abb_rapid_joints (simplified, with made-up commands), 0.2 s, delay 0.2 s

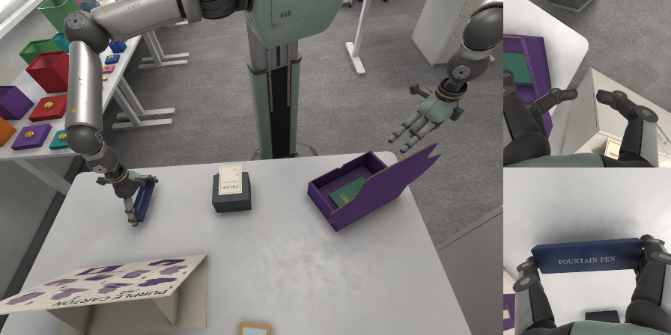R joints 91 95 -120 84 -61 3 -77, 311 -672 844, 1 0 -100, -92 39 -1, 126, tips 0 -84 140, 23 82 142, 0 82 142, -23 82 142. L joints 104 42 -118 107 -69 4 70, 504 232 947, 0 0 -100, -11 99 0, 26, tips 0 22 129, 23 -102 129, 0 -21 130, -23 -102 129. Torso joints 789. Base. Camera 844 -374 1566, -57 11 -81, 33 94 -11
T_ROB_R: MoveAbsJ [91.3,94.9,-119.8,84.0,-60.7,2.6,-77.4], v10, fine, tool0;
T_ROB_R: g_MoveTo 126.1;
T_ROB_R: Set_thumb [0.0,-83.6,139.8];
T_ROB_R: Set_index [23.0,82.4,141.7];
T_ROB_R: Set_middle [0.0,82.4,141.6];
T_ROB_R: Set_ring [-23.0,81.6,141.8];
T_ROB_L: MoveAbsJ [103.5,42.2,-117.8,107.0,-69.1,4.0,69.7], v10, fine, tool0;
T_ROB_L: g_MoveTo 25.7;
T_ROB_L: Set_thumb [0.0,22.3,128.6];
T_ROB_L: Set_index [23.0,-102.1,129.2];
T_ROB_L: Set_middle [0.0,-21.1,130.4];
T_ROB_L: Set_ring [-23.0,-102.4,129.5];
Set_torso [789.3];
Set_base [0.0,0.0,0.0];

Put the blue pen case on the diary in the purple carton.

T_ROB_R: MoveAbsJ [95.2,99.1,-107.0,90.7,-77.1,-1.1,-74.2], v300, fine, tool0;
T_ROB_R: Set_thumb [0.0,-62.2,148.2];
T_ROB_R: Set_index [23.0,70.5,146.8];
T_ROB_R: Set_middle [0.0,70.5,146.7];
T_ROB_R: Set_ring [-23.0,71.8,145.7];
T_ROB_L: MoveAbsJ [103.5,42.1,-117.8,106.8,-69.1,4.1,69.6], v10, fine, tool0;
T_ROB_L: g_MoveTo 26.5;
T_ROB_L: Set_thumb [0.0,22.4,129.2];
T_ROB_L: Set_index [23.0,-101.7,129.7];
T_ROB_L: Set_middle [0.0,-21.2,130.3];
T_ROB_L: Set_ring [-23.0,-101.9,129.8];
Set_base [-0.1,0.0,0.0];
